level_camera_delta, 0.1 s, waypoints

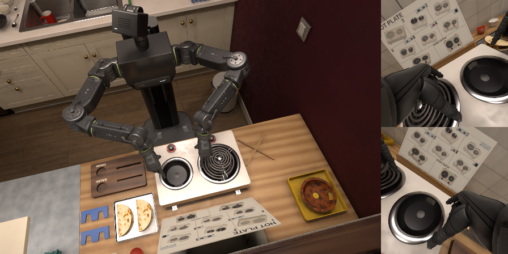R -190 1015 378, 20 97 13, 26 7 -96, 60, tips 13 -10 103, 13 89 104, 5 37 63, -8 34 56, -18 33 50. L -20 1016 423, -24 97 0, -26 -6 96, 60, tips 13 10 103, 13 -87 104, 5 -36 63, -9 -34 56, -18 -33 50. Base. Camera 2030, -5 87 50, 100 6 0

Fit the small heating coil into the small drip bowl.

R598503514498505491501t500500500i500500500m500500500r500500500l501500499 L578503517494495507500t500499500i500499500r500500500l500500500 B500500500
